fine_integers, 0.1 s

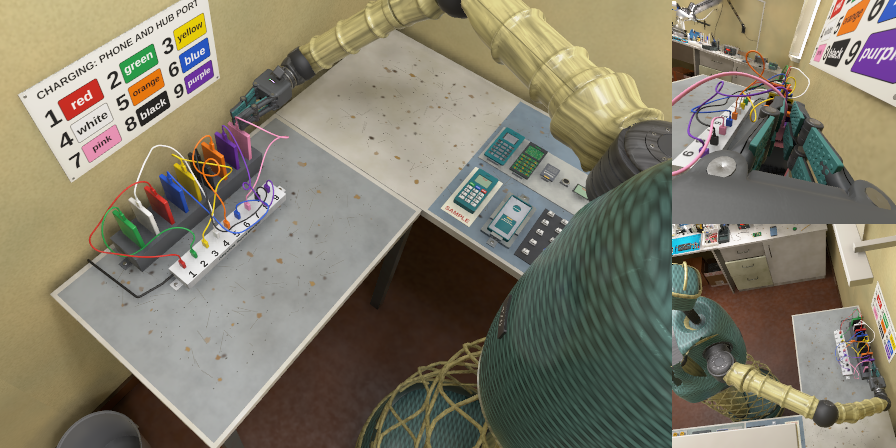R 825 -438 182, 34 94 -9, 94 -34 1, 11. Camera 381 350 1117, 11 -52 -84, -94 -32 7
82514,-43784,18218,-15337,-10878,-14124,1083

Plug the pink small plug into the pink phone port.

82395,-43790,17075,-15461,-10923,-13983,159
